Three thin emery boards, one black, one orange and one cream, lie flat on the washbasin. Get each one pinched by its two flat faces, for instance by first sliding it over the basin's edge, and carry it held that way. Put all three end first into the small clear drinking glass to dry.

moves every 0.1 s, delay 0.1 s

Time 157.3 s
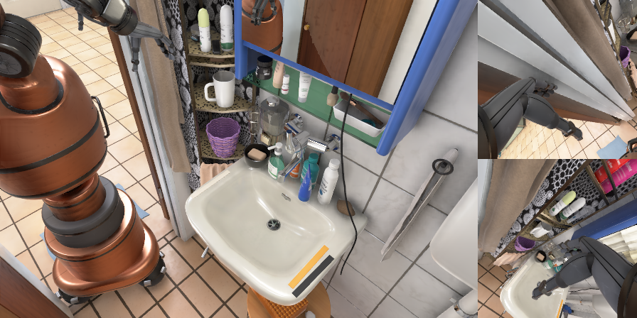C545 R445594436501600501571499570081t513490603i518589604m503590605r489590602e367505406 L385598504500600500429500430081t513510603i518411604m503411605r489410602e310503508

hold
R503505497499501497500
R508514493498504492500
R509519490498504491500
R508520490498503494500
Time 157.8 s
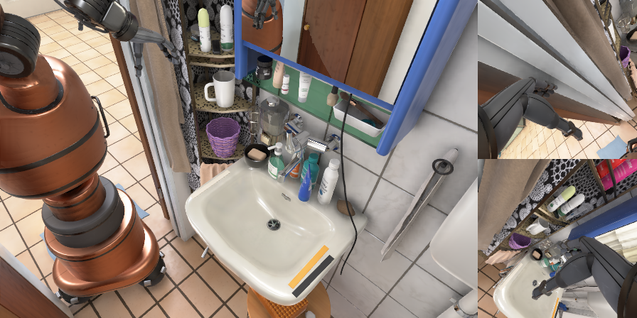C545 R448599434509600498574494567081t513490603i518589604m503590605r489590602e369506403 L385598504500600500429499430081t513510603i518411604m503411605r489410602e310503508

R507518491498502496500
R505518492499501497500
R504519493
R503519493
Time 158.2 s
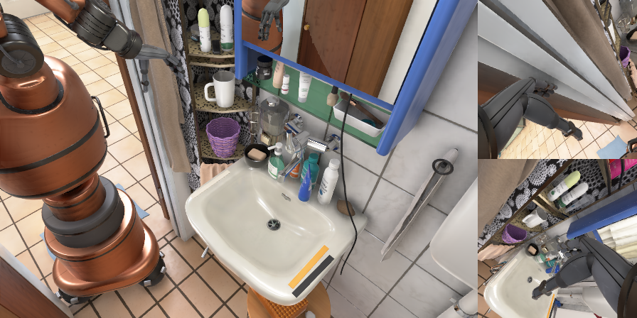C545 R450608430513599497575492566081t513490603i518589604m503590605r489590602e376511393 L385598504500600500429499430081t513510603i518411604m503411605r489410602e310503508

R503522493500500501500
R504528493501499502500
R505531493501498503500
R506540493502497505500e528534470
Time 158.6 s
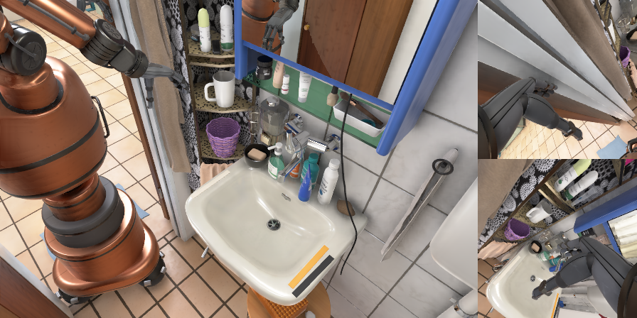C545 R452619427510599498574494567081t513490603i518589604m503590605r489590602e384521380 L385598503500600500429500430081t513510603i518411604m503411605r489410602e310503508

R506549493502497506500e534543471
R506551495502497506500e533544476
R506544497501498505500e527540482
R505533499500499503500e519532487
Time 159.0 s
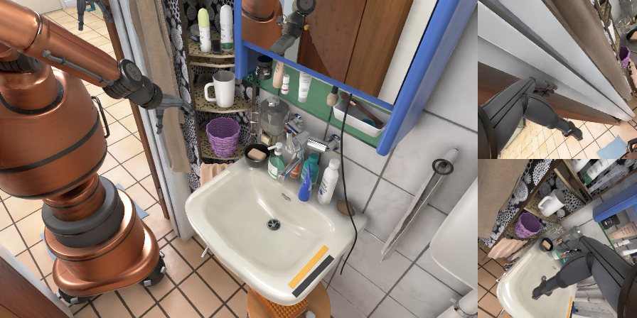C545 R455640425502600501572498570081t513490603i518589604m503590605r489590602e397540369 L386598503500600500429500430081t513510603i518411604m503411605r489410602e310503508

R503523500
R502513500500500501500
hold
hold
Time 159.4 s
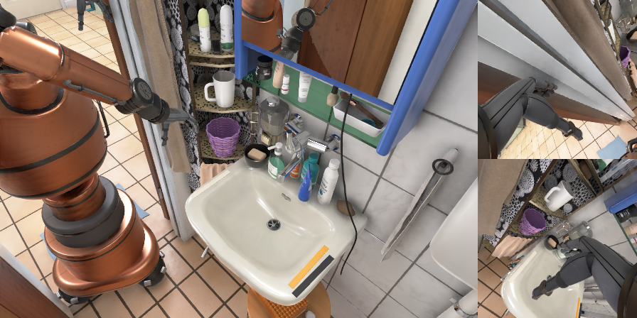C545 R456647425500600501571500570081t513490603i518589604m503590605r489590602e401546367 L385598503500600500429500430081t513510603i518411604m503411605r489410602e310503508

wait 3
R500499500
hold
R500499500
hold
hold
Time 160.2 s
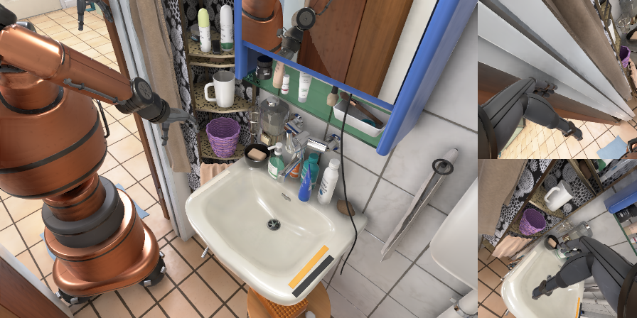C545 R456646425500600501571500570081t513490603i518589604m503590605r489590602e401546367 L385598504499600500429499430081t513510603i518411604m503411605r489410602e310503507

Rt501500500i500501500
Rt520513502i501508497m500504499r500501500
Rt544538495i502516491m500514497r499508497
Rt549563479i504529480m500527490r498517492
Rt526576463i504527479m500529487r497521488
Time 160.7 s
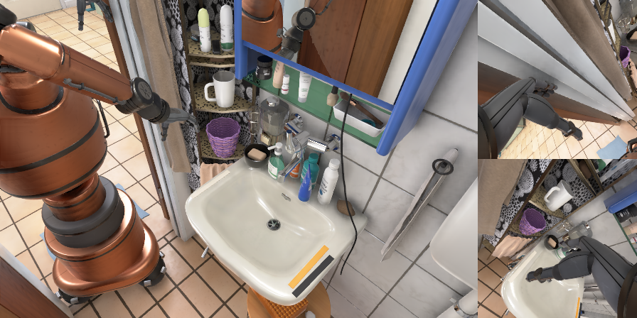C545 R456646425500600501571500570070t554521600i519603597m503604602r489598599e401546367 L385598504499600500429499430081t513510603i518411604m503411605r489410602e310503507

Rt496564464i503517485m500524484r497522485
Rm500513490r498512491
Rt485518490i501503496m500507493r499508493
Rt492507495r499505495
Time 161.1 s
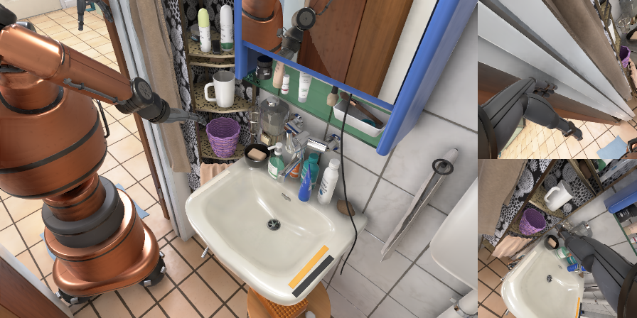C545 R456646425500600501571500570028t552583565i522620583m503628587r486618586e401546367 L385598504499600500429499430081t513510603i518411604m503411605r489410602e310503507

Rt494504498
R500503500i500501498e498504498 L499502500e499503500
R500507500e498509498 L499507500e499508500
R499512500r500501499e499512500 L500512500e500513500
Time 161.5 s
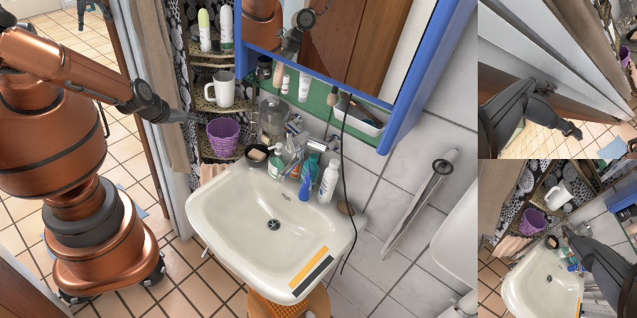C545 R456648425500600501571500570024t547587562i522619583m503629585r485622582e401548367 L385599503500600500429499430081t513510603i518411604m503411605r489410602e310504507

R499516500e499515501 L500516500e500517500
R500519500e500520500 L500520500e500520500
R500523500r500500499e500524498 L500523500e502521500
R500525500e501527497 L500525500e504521500
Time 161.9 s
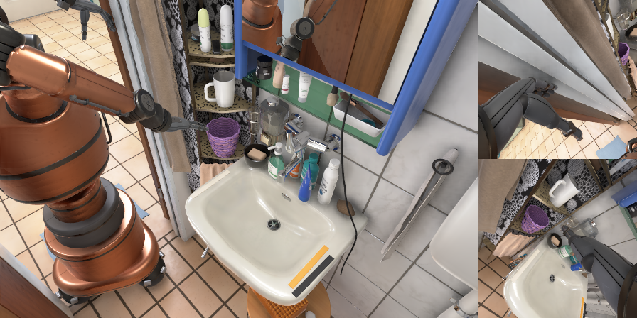C545 R456656425500600501571500570024t547587563i522619584m503629585r485623581e401556366 L385608504499600500429499430081t513510603i518411604m503411605r489410602e311513507

R500525500e501526497 L500525500e503521499
R500521500r500501499e500522499 L500521500e501521500
R500520500r500501499e500520500 L500520500e500520500
R499520500e500520500 L499520500e500520500
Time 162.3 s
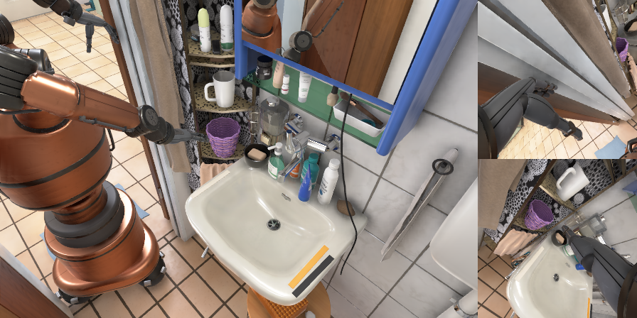C545 R456666425500600501571500570024t547587563i522619584m503629585r485622582e401567366 L385618504499600500429499430081t513510603i518411604m503411605r489410602e312522507

R500519500r500502498e500520500 L499520500e499520500
R500520500e500520500 L500520500e500520500
R500520500e500520500 L500520500e500521500
R500519500e499519501 L500519500e499521500
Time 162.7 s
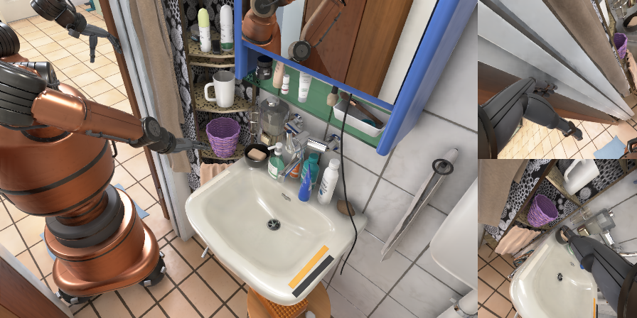C545 R456675425500600501571500570024t547587563i522619584m503629585r485622581e401576366 L385627503499600500429499430081t513510603i518411604m503411605r489410602e312531507

R500520500e499520500 L500519500e499521500
R499521500e500522499 L500521500e501521500
R500521500e500521500 L500521500e501521500
R500520500e500520500 L500521500e500521500
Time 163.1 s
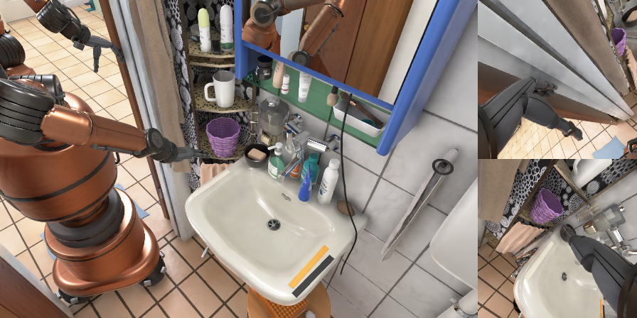C545 R456684425500600501571500570024t547587563i522619584m503629585r485622581e401585366 L385636503499600500429499430081t513510603i518411604m503411605r489410602e312540507

R500521500e500521500 L500521500e500521500
R499519500e500519501 L499519500e499521500
R500519500e500519500 L500519500e499520500
R500520500e500520500 L500520500e500520500
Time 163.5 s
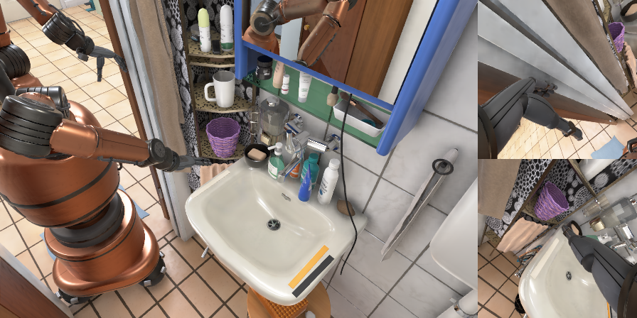C545 R456693425500600501571500570024t547587563i522619584m503629585r485622581e401594366 L385645503500600500429499430081t513510603i518411604m503411605r489410602e311549507

R500521500e500521500 L500521500e500520500
R500521500e500521500 L499521500e500521500
R500520500e500520500 L499520500e499521500
R500520500e500520500 L500520500e500521500
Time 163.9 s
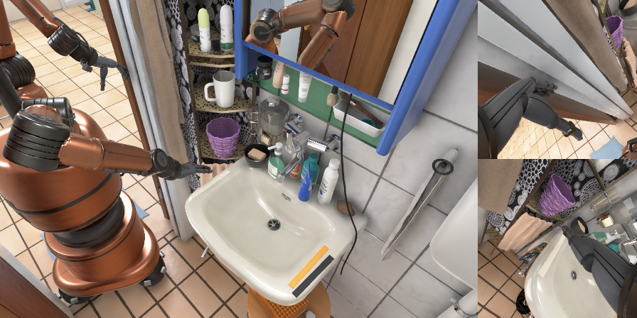C545 R456702425500600501571500570024t547587563i522619584m503629585r485622581e401603366 L385654503499600500429499430081t513510603i518411604m503411605r489410602e311558507

R500520500e500521500 L500521500e500521500
R500519500e499519501 L500519500e499521500
R500515500e499513503 L500514500e495520501
R499510501e499509504 L500510501e495516501
